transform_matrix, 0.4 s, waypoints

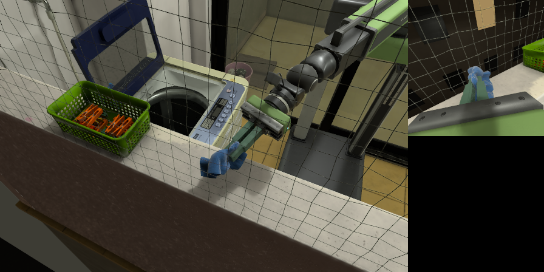R 867 -354 1229, 88 -38 -30, -40 -92 0, 7. Camera 1260 -247 1755, -60 -26 -76, -39 92 -1
matrix: 0.274 -0.399 0.875 0.867 -0.117 -0.917 -0.381 -0.354 0.955 0.002 -0.298 1.229; gripper: 0.007

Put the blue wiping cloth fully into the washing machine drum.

matrix: 0.193 -0.399 0.896 0.848 -0.078 -0.917 -0.391 -0.345 0.978 0.006 -0.208 1.253; gripper: 0.006
